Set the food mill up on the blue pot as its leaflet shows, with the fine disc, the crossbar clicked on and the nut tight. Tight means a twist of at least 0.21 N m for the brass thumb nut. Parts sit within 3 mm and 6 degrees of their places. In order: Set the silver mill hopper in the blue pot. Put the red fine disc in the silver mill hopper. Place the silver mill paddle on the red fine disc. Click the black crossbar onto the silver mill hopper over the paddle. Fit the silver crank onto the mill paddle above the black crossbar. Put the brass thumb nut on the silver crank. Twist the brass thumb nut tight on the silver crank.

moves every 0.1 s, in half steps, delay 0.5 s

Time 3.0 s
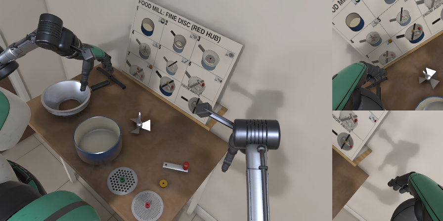C548 R554625332500600501555500583096t515488623i521606624m504606625r487607622l472604602e528602231 L457627393499600500445500417096t515512623i521394624m504394625r487393622l472396602e378626400

hold
B499504498
B496513492
B493526483
R490494502 B490537476
B489544472
B488546471
B489544473
B491536477
B494525484
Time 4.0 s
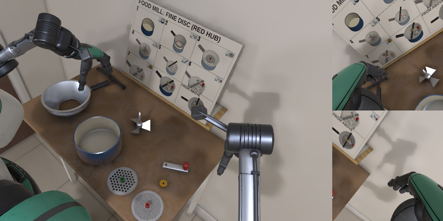C548 R548625329499600501558500581096t515488623i521606624m504606625r487607622l472604602e517602229 L453627394499600500441500419096t515512623i521394624m504394625r487393622l472396602e373626405

hold
hold
hold
hold
hold
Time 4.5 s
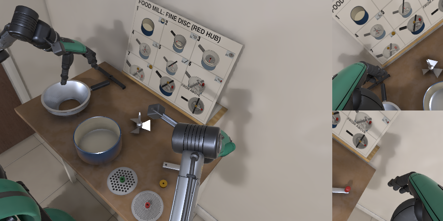C548 R530624325500600501565500576096t515488623i521606624m504606625r487607622l472604602e493602228 L441627398500600500435500424096t515512623i521394624m504394625r487393622l472396602e365626414

L494498502
hold
hold
hold
hold
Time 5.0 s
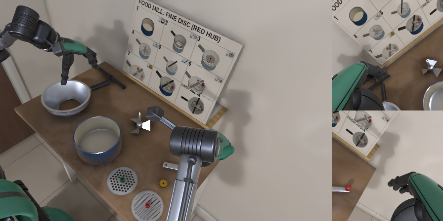C548 R531625324499600501565500576096t515488623i521606624m504606625r487607622l472604602e492602228 L442627397499600500434500425096t515512623i521394624m504394625r487393622l472396602e364626415

hold
L496518508494514506500e474494505
L495540518488528512500t500498501i500502501m500503500r500503500l500502501e450488508
L493564528483544519500t500492501i500508501m500508500r500508500l500506503e434488510
L491578534481554523500t500489501i500511501m500512500r500512500l500508504e446502504
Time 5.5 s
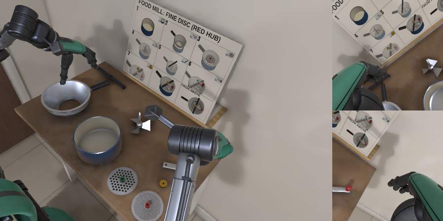C548 R531625324500600501565500576096t515488623i521606624m504606625r487607622l472604602e492602228 L442627397499600500434500425096t515512623i521394624m504394625r487393622l472396602e364626415

L489586536481560529500t500488500i500512500m500512500r500512500
L491588534483562531500t500488500i500511500m500512500r500512500l501505502
L493588532487562534500t500487500i500511500m500512500r500512500l501507503
L493590530491560534500t500486500i500512500m500512500r500512500l500512503
L491590528497560534500t500488500i500511500m500512500r500512500l500515502
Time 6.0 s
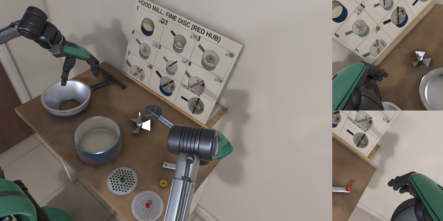C548 R531625324500600501565500576096t515488623i521606624m504606625r487607622l472604602e492603228 L440639402486599492417483446087t515504624i521403626m504402625r488401622l472401605e354624416

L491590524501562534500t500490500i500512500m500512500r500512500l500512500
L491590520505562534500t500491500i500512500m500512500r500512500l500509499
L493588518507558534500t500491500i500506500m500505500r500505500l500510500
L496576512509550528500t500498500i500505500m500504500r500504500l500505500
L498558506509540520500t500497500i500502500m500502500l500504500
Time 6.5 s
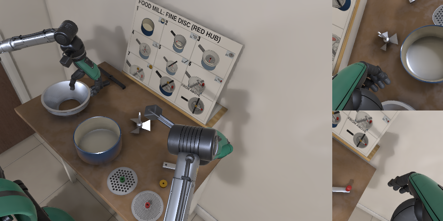C548 R531624324500600501565500576096t515488623i521606624m504606625r487607622l472604602e492603228 L437661410453588498412453497048t515484624i521421626m504421625r488421622l472417610e358630415

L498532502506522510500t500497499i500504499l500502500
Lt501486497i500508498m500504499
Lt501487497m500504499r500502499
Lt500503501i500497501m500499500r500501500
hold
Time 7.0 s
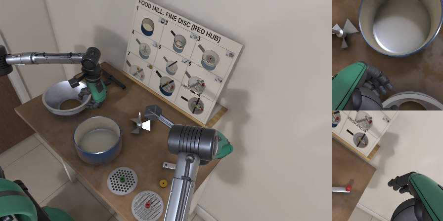C548 R531625324500600501565500576096t515488623i521606624m504606625r487607622l472604602e492602228 L434681415437572528434431531028t515475624i521433626m504433625r488432622l472429609e367634412

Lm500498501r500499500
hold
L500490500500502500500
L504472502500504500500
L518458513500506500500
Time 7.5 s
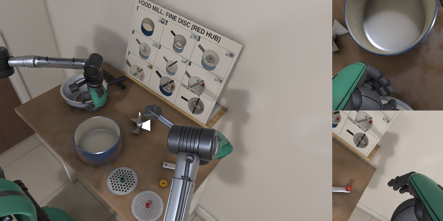C548 R531624324500600501565500576096t515488623i521606624m504606625r487607622l472604602e492602228 L434682415437571531436430532017t516467623i521437625m504435625r488434621l472431609e368635412

L539456529500506500500e540468495
L557474544500508500500
L566502550500508500500
L555532542500508500500
L533544525502508498500
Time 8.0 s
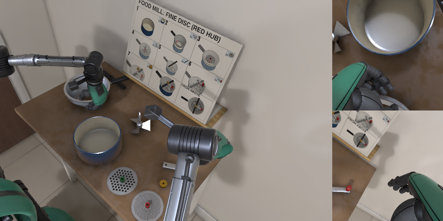C548 R531624324500600501565500576096t515488623i521606624m504606625r487607622l472604602e492602228 L436678416438571533437430534024t515473624i521434626m504434626r488433621l472431609e369633412

L514540510502506498500
L502522504
hold
hold
hold
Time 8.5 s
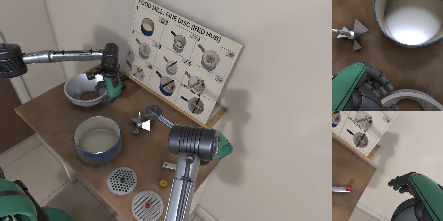C548 R531625324499600501565500576096t515488623i521606624m504606625r487607622l472604602e492602228 L449679426440571536439430538024t515473624i521434626m504434626r488433621l472431609e383629408

L498508508
L495514518
L489514520498500500500
L485510518
L482508513
L482506511t500496500i500503500m500504500r500502500l500503500
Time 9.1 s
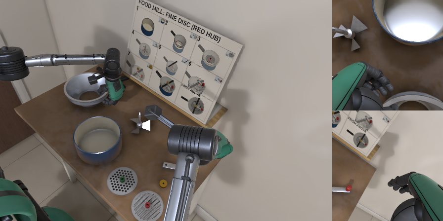C548 R531624324500600501565500576096t515488623i521606624m504606625r487607622l472604602e492602228 L449682427441572537440430538024t515473624i521434626m504434626r488433621l472431609e383631407

L490504506t500494500i500506500m500506500r500504500l500505500
L498506502i500501500m500506500r500504500l500505500
L504506498t500495500m500506500r500504500l500505500
L504504498t500496500r500504500l500505500
L502504496t500496500r500504500l500504500
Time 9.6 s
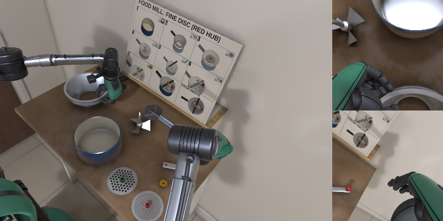C548 R531624324500600501565500576096t515488623i521606624m504606625r487607622l472604602e492602228 L446685431441572537439431539024t515473624i521434626m504434626r488433621l472431609e381632408

L502504496t500491497i500508498m500503498r500505500
Lt502477490i499517495m500507497r500507500l500504500
Lt505465481i499522492m500510495
Lt505470485i499518493m500507497
Lt504476488m501505497
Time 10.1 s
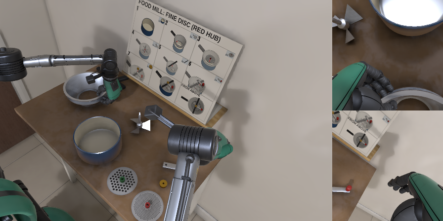C548 R531625324500600501565500576096t515488623i521606624m504606625r487607622l472604602e492602228 L446687432441572537439431539011t516465624i521435626m504443626r488439621l472440609e381632408

L500498500t505475487i499510496m501511495r501506498l501502499
Lt504481490i500507497m501509495r501504499
Lr500502499
L500490500504500500500t505476487i499510496m501510495r500500499
L500472498510500498500t505473485i499512495m501510495
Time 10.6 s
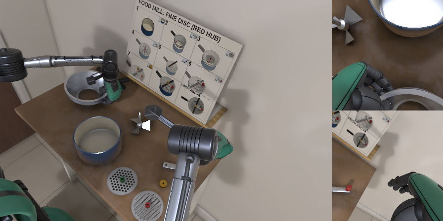C548 R531625324500600501565500576096t515488623i521606624m504606625r487607622l472604602e492602228 L446687431441572537439431539000t514456622i521446623m503445624r487446621l472444609e381632408

L500454498514500498500t506469481i499514493m501512493r500502499
L500448498516500499500t505473485i499512495m502511494
L500446498516500499500t506469481i499513493m502513492r500503499
L500446498516500501500m502513493e496472508
L500458498512500500500t505469481i499513494e500476506
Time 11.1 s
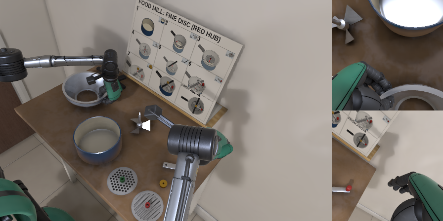C548 R531625325500600501565500576096t515488623i521606624m504606625r487607622l472604602e492602228 L446686431441572538439430538000t515457622i521446623m503446624r488449620l473446608e381632408

L500478498r501502499e502486502
hold
L500498500502498502500
Lt504470482i501515493
L500498498502500502500
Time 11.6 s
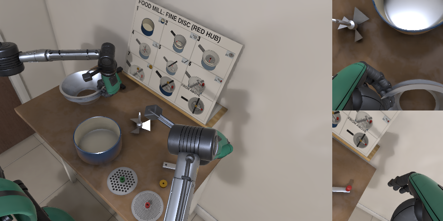C548 R531625324500600501565500576096t515488623i521606624m504606625r487607622l472604602e492603228 L446674431443567547438427529000t516457622i521446623m504445624r488449620l473446608e379626410

hold
L498494498502500502500
L500478500502492502500
L502460500500482504500i500514494r500502499
L504440500500472504500
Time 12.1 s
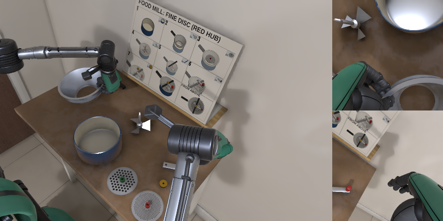C548 R531625325500600501565500576096t515488623i521606624m504606625r487607622l472604602e492602228 L446672431442567547438427528000t515457622i520445623m504446624r488450620l473446608e379626410

L504426498500466504500
L506418494498462504500e530450487
L506416492498462504500t502470482m501512493r500503499e530432487
L508416488498462506500e531426481
L511418482498462506500e533430475
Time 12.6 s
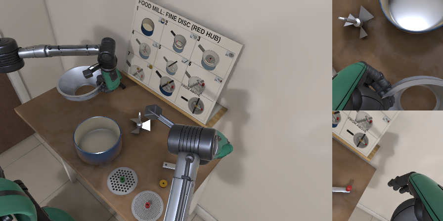C548 R531624325500600501565500576096t515488623i521606624m504606625r487607622l472604602e492602228 L446669431439566544437426525000t516457622i521445623m504446624r488450620l473446608e380624410

L517424473498460504500t501470483r501501499e533438469
L519432463498460504500e533440465
L524448449498462504500e531454465
L526464441498462504500r500505498e529464467
L530488435496460504500
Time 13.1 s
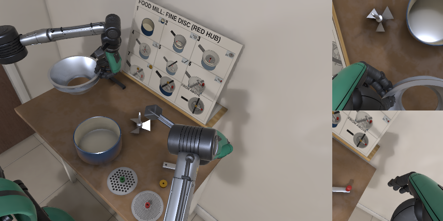C548 R531625325500600501565500576096t515488623i521606624m504606625r487607622l472604602e492603228 L448647429426565518435424504000t517457622i523445623m505447624r488450620l473446608e389608406

L530508437496460504500
L526534443496462502500r501501499
L522552453496462502500
L515566464496460502500
L509572472494460502500t500471483r500505497
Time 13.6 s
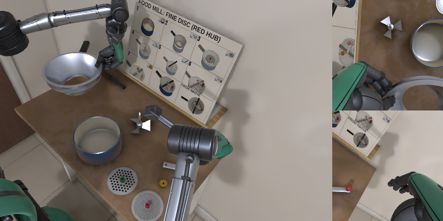C548 R531625324500600501565500576096t515488623i521606624m504606625r487607622l472604602e492602228 L453634416423563489439423483000t517457622i523445623m505447624r488450620l473446608e396597398

L505576482494460500500e481538521
L502580490494462500500e477536519
L500580494496462500500
L498574496496464500500
L498564500496468502500
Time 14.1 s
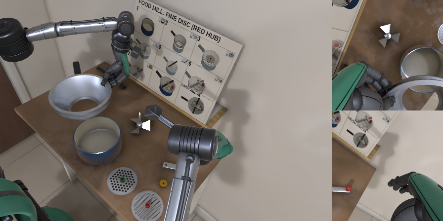C548 R531625324500600501565500576096t515488623i521606624m504606625r487607622l472604602e492602228 L460646402432562462448422466000t517457622i523445623m505447624r488449620l473446608e397605400

L498548502496476502500
L498526500498486500500
hold
L498498500
hold
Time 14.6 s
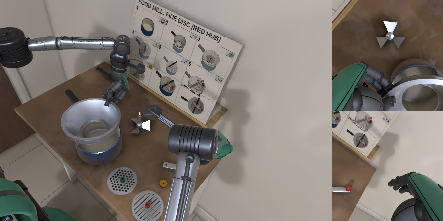C548 R531624325500600501565500576096t515488623i521606624m504606625r487607622l472604602e492602228 L461666399449560439461420454000t517457622i523445623m505447624r487450619l473446608e391615405

L500498500498500502500
hold
L500502500500500504500t499471483m500513492r501505498
L500508504504500510500
L500514506506500512500
